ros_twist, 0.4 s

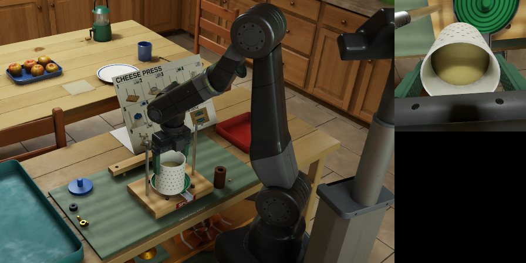R 387 177 196, 0 1 -100, 24 -97 -1, 90. Base. Camera -659 626 1044, 75 -38 -54, -42 -91 6

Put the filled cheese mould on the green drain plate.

twist: {linear: {x: 0.162, y: -0.085, z: -0.053}, angular: {x: -0.01, y: 0.01, z: 0.00}}
gripper: {position: 0.082}
cmd_vel: {linear: {x: 0.000, y: 0.000}, angular: {z: 0.000}}
